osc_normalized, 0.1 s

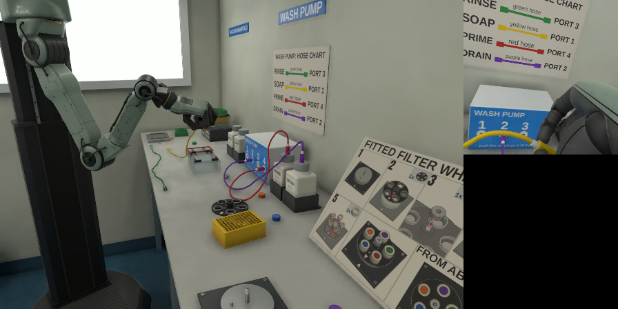R 454 414 217, -12 48 -87, 72 64 25, 0, tips 22 41 128, 26 68 130, 8 54 76, -14 51 67. Base. Camera 1403 -246 458, -74 61 -29, 64 77 -1

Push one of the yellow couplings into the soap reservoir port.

[-0.055, 0.123, 0.045, 0.096, 0.063, -0.061, 1.00, 0.000, 0.000, 0.000, 0.000, 0.000, 0.000, 0.000, 0.000, 0.000, 0.000, 0.000, 0.000, 0.000, 0.000, 0.000]
